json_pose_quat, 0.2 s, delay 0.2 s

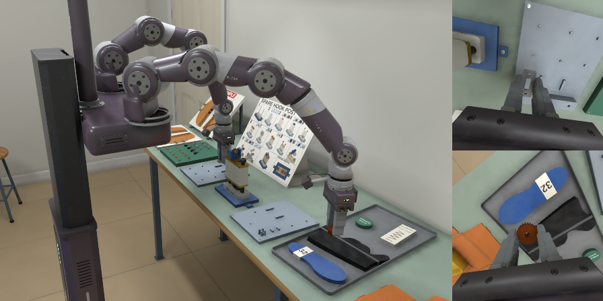R 466 -515 133, 0 1 -100, 34 94 1, 34. L 473 150 91, 1 1 -100, 0 100 1, 20. Base. Camera -273 -1250 742, 44 82 -36, 88 -47 1
{"right": {"position": [0.466, -0.515, 0.133], "rotation": [0.002, -0.174, -0.985, -0.003], "gripper": 0.034}, "left": {"position": [0.473, 0.150, 0.091], "rotation": [0.003, 0.001, 1.000, 0.003], "gripper": 0.020}, "base": [0.000, 0.000, 0.000]}

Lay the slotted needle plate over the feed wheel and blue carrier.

{"right": {"gripper": 0.000}, "left": {"position": [0.473, 0.145, 0.189], "rotation": [0.001, 0.001, 1.000, 0.003], "gripper": 0.000}}
